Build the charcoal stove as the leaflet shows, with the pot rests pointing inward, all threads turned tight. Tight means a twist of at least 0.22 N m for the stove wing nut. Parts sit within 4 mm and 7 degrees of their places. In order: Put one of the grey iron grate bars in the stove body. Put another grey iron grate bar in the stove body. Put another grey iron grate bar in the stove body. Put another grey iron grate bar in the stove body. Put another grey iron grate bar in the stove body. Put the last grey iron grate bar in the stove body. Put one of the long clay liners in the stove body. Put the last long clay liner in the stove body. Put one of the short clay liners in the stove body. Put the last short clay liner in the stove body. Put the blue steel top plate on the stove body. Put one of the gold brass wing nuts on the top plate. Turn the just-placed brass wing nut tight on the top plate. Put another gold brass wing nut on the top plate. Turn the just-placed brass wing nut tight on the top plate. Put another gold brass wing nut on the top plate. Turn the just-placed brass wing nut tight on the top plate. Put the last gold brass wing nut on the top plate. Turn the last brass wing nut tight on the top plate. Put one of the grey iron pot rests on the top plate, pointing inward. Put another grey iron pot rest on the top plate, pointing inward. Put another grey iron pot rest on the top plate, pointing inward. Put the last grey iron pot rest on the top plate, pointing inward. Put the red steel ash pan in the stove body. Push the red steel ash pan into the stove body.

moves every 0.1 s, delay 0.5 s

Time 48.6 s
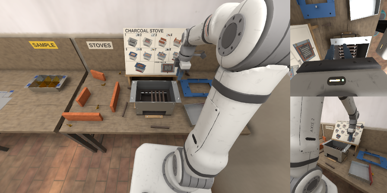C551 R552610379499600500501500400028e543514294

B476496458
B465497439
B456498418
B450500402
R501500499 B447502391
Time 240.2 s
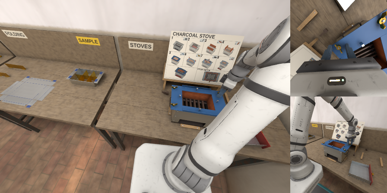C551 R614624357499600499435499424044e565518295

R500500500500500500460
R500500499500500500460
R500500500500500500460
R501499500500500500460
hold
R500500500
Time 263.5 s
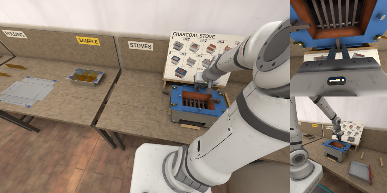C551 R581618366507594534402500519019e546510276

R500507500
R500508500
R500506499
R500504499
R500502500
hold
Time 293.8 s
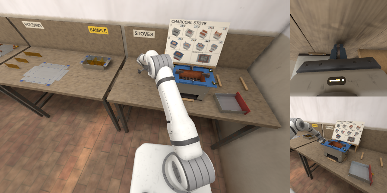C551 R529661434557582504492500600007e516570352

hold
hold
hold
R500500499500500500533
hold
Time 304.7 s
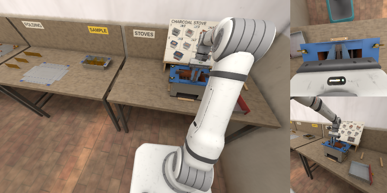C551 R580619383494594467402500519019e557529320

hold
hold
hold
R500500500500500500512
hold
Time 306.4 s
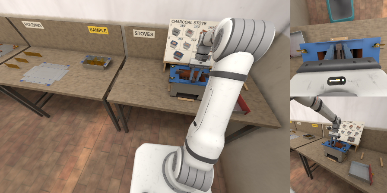C551 R581616383494595468402500519031e558528318

R557506494508497498500
R555513494509497498500
R554518494510496498500
R553522494510496499500
R552525493508497499500
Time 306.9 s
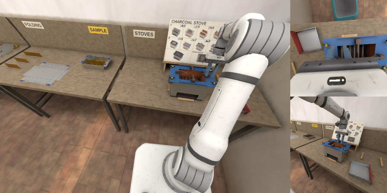C551 R606609381495596474401499516026e568529316

R551527493507497499500
R549529493506498499500
R548530492505498499500
R547531492503499499500
R546532492502499499500
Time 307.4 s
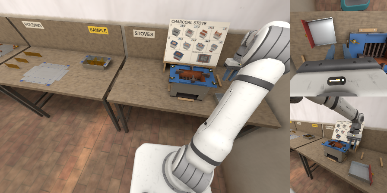C551 R634618378498599490401499510026e581534314

R544532492502499499500
R541530492502499499500
R530522495502500499500
R518515497
R507507499501500500500
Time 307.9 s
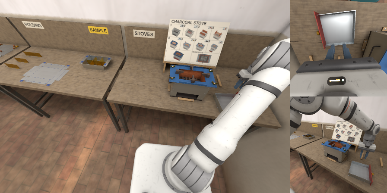C551 R659633374499600497400499507026e597546316

R502505499
hold
hold
R500499500
hold
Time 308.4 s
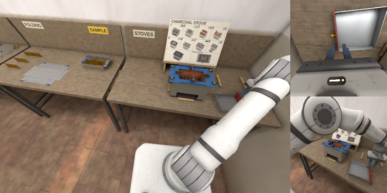C551 R675645370500600500400500506026e606556316

R500501500
R500507500
R500515500499500499500
R500521500
R499523501
R500524500
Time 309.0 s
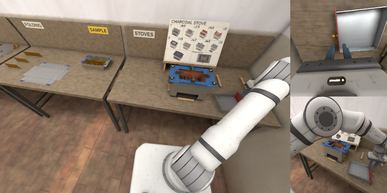C551 R675646371499600501400499506026e606556316

R500523500
R500519500
R500513500
R500507500
R500504500
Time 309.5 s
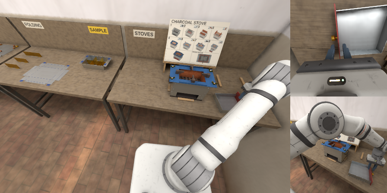C551 R675655371500600500400500506026e608560318

hold
hold
hold
R500500499500500500474
hold
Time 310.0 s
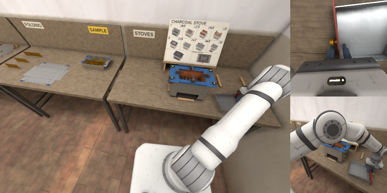C551 R675662371500600500400500506026e609563319

hold
hold
hold
hold
R498496499
R494490496
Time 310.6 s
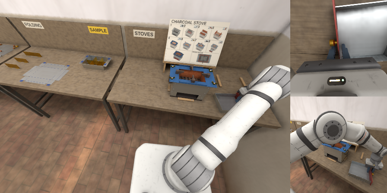C551 R675663371500600500400500506011e609563319

R485485489
R473483479
R464484471
R460484467
R459484466
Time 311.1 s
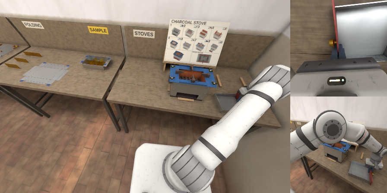C551 R674661370500600500400501506003e608561319

R458485467500502501500
R457486468499505501500
R456489469499508501500
R455491470499512501500
R454494471500518501500
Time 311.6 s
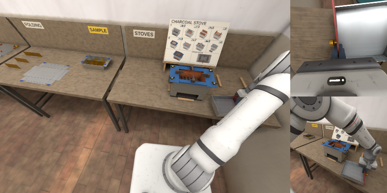C551 R657654356501600500400501505003e597541309

R453497472500523501500
R451501474499528501500
R450503477499532502500
R450504478500535501500
R450505480500538501500
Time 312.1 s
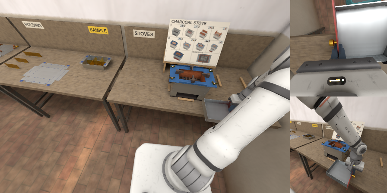C551 R634649340501600500403501524003e582525298

R449506485500540501500
R448508493500541501500
R447509501500543501500
R448509508500544501500
R452509515500542501500
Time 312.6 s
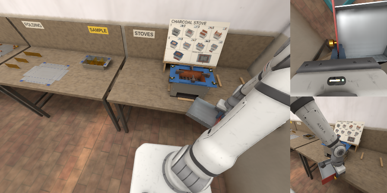C551 R608651329501600500432501574003e568517291

R461508516501535501500
R474505512501524501500
R486502507501513501500
R494501504501506501500
R498501503
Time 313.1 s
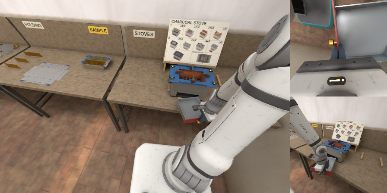C551 R582655330501600499501501600003e558515292

hold
R500500501
hold
hold
hold
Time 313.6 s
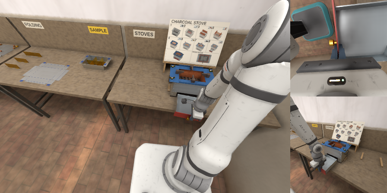C551 R574657333500600500525500597003e556516295

R500499501
R500499503
R500500505
R500500506
R500499506
R501499505
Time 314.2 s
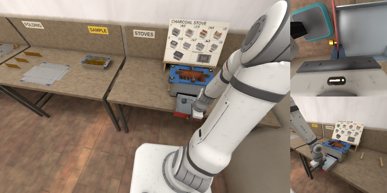C551 R574658334500600500525500597003e556516296

R500499504
R498499503
R495499502
R496499503
R499500505
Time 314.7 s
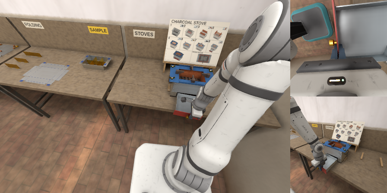C551 R574658336500600500525500597003e556517297

R501500506
R501499505
R500499503
hold
hold
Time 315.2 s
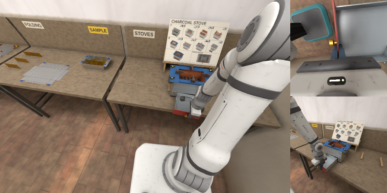C551 R573658338500600500526500597003e555517298

hold
R505499506500497500500
R510499512500495501500
R512500519501494501500
R511500523501496500500
R508500526
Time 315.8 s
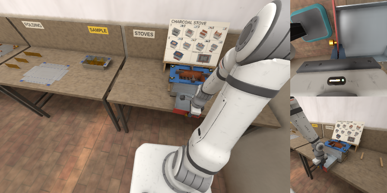C551 R573658339500600500526500597003e556517299

R507500529
R506501529501499500500
R505501526502499500500
R504502520503500500500
R503502514504500499500
